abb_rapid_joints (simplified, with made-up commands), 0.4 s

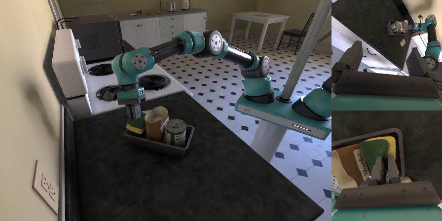R joints 11 53 36 3 76 151, 809 -449 119, 25 34 -91, 29 -92 -26, 9. L joints -26 -7 123 137 -13 65, 428 65 356, 79 -40 -46, -10 -83 55, 94. Camera 1156 -27 526, -64 -50 -59, -60 80 -3
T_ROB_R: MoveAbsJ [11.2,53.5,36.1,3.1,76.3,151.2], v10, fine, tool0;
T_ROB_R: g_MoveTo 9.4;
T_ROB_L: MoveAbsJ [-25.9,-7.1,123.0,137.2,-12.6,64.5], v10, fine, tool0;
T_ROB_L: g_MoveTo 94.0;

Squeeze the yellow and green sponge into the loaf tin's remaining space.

T_ROB_R: MoveAbsJ [10.5,51.1,47.4,-1.2,65.3,151.6], v150, fine, tool0;
T_ROB_R: g_MoveTo 6.5;
